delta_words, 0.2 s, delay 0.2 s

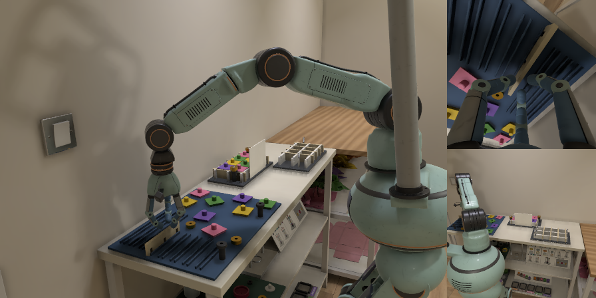R -177 478 945, 0 100 1, -88 0 47, 24, tips 0 -20 146, 17 10 146, -17 10 147. Base. Camera 537, -1 28 96, 100 4 0

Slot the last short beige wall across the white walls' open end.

R right 1 down 13 tipaway 0 close 10t500506500i495497500m506497500 B500500500
